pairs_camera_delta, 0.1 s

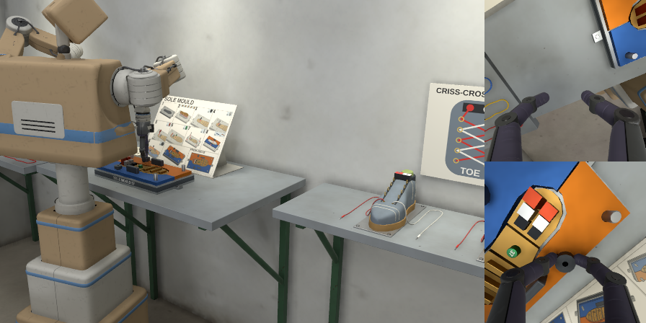R -387 -17 1984, -1 96 27, -1 -27 96, 21, tips 0 -18 145, 0 19 146. L -647 -131 2008, 0 96 28, 49 24 -84, 45, tips 0 31 146, 0 -31 146. Base. Camera 593, 0 -96 -28

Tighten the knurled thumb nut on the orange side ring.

R: position x=+5 y=+0 z=+0 rotation rx=+0.1 ry=+0.4 rz=-0.4 grip=-15 thumb thumb_x=+0 thumb_y=+11 thumb_z=-4 index index_x=+0 index_y=-15 index_z=-6 | L: position x=+0 y=+0 z=+0 rotation rx=+0.0 ry=+0.0 rz=+0.1 grip=+1 thumb thumb_x=+0 thumb_y=+0 thumb_z=+0 index index_x=+0 index_y=-1 index_z=+0 | base forward=+0 left=+0 turn_left=+0.0
